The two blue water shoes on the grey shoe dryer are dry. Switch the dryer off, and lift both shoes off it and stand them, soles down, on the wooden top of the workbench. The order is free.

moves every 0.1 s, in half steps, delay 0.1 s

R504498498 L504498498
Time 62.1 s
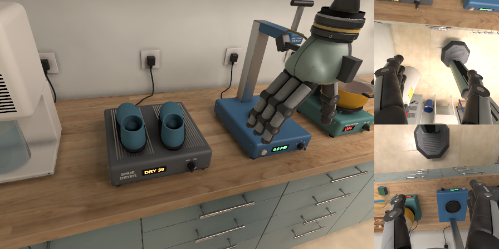C534 R632540369499600500405499468126t500425645i523574647m500574647r477574647e704453390 L555551331501600499595500532126t500576645i523426647m500426647r477426647e543463259

L490498508502500501500t500496500i500504500m500504500r500504500e508486506
L467498523505500503500t500493500i500508500m500508500r500508500e515474513
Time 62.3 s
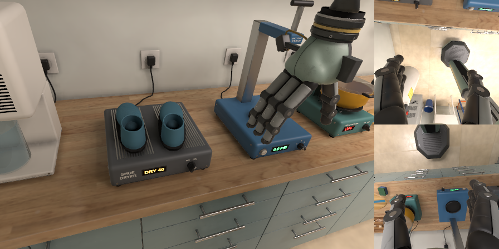C534 R633540369500600500405500468126t500425645i523574647m500574647r477574647e704453390 L555551331501600500595500532126t500576645i523426647m500426647r477426647e543463259

L444498539508498506500t500490500i500510500m500510500r500510500e505480521
R503500500 L427496549510498507500t500489500i500510500m500510500r500510500
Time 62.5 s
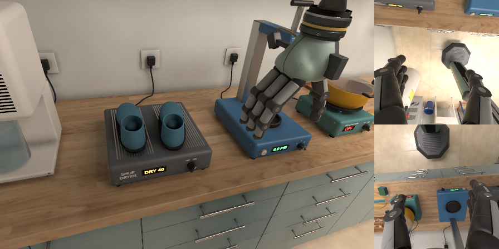C534 R633540369499600500405499468126t500425645i523574647m500574647r477574647e704453390 L550551335499600502595500532121t500571645i523432647m500432647r477432647e545460260

L417496556511498508500t500491500i500510500m500510500r500510500
L416498558513498509500t500492500i500504500m500504500r500504500
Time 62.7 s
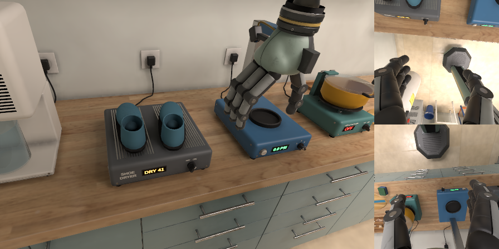C534 R633540369499600500405499468126t500425645i523574647m500574647r477574647e704453390 L541551341497600505594501533108t500564645i523438647m500438647r477438647e544460263

L413496559513498509500i500504500m500504500r500504500
L416496558513498509500t500501500
